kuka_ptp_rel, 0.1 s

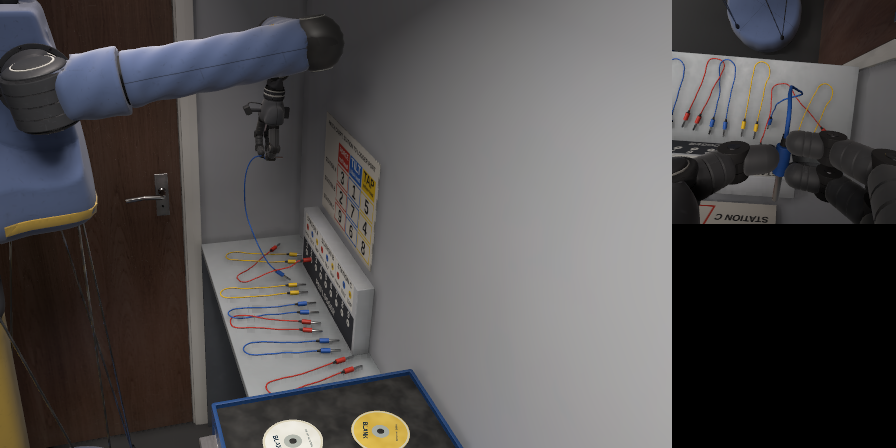R joints 101 16 -101 102 -79 15 95, 690 62 405, -10 2 -99, 16 99 0, 4, tips 0 -16 159, 15 11 160, -15 12 161. Torso joints 946. Base. Camera -64 -1661 1144, 45 77 -45, 88 -48 6

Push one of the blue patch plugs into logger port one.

PTP_REL {A1 3.43, A2 -0.38, A3 -2.23, A4 0.00, A5 2.08, A6 3.31, A7 0.46}
GRIP(0.0)
